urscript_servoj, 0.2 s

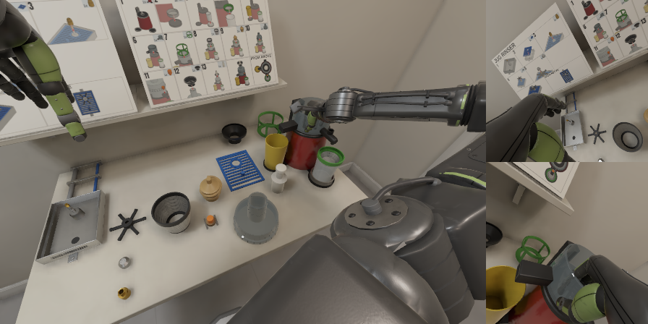R joints 44 111 -63 118 39 -47 86, 372 -588 199, 19 -15 -97, 70 -67 25, 0, tips 16 37 124, 22 53 126, 4 48 124, -12 46 122, -28 51 109. L joints 127 14 -84 95 91 -96 81, 426 -24 454, 0 0 -100, -100 0 0, 96, tips 15 12 123, 21 -106 124, 4 -106 125, -13 -107 122, -28 -104 102. Torso joints 414. Base. Head -40 46. Camera 83 -56 605, 53 -45 -72, -64 -77 0
servoj([0.7765, 1.9432, -1.1037, 2.0589, 0.6886, -0.8215, 1.4942]) # right
rq_move(255) # right
set_thumb([0.016, 0.037, 0.124]) # right
set_index([0.022, 0.053, 0.126]) # right
set_middle([0.004, 0.048, 0.124]) # right
set_ring([-0.012, 0.046, 0.122]) # right
set_little([-0.028, 0.051, 0.109]) # right
servoj([2.2242, 0.2489, -1.4622, 1.6542, 1.5895, -1.6800, 1.4088]) # left
rq_move(0) # left
set_thumb([0.015, 0.012, 0.123]) # left
set_index([0.021, -0.106, 0.124]) # left
set_middle([0.004, -0.106, 0.125]) # left
set_ring([-0.013, -0.107, 0.122]) # left
set_little([-0.028, -0.104, 0.102]) # left
set_torso([0.414])
set_base([0.000, 0.000, 0.0000])
set_head([-0.6979, 0.7981])

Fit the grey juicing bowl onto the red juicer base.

servoj([0.7768, 1.9404, -1.1090, 2.0615, 0.6768, -0.8224, 1.5025]) # right
set_thumb([0.014, 0.061, 0.114]) # right
set_index([0.020, 0.037, 0.119]) # right
set_middle([0.004, 0.045, 0.122]) # right
set_ring([-0.012, 0.044, 0.120]) # right
set_little([-0.028, 0.049, 0.109]) # right
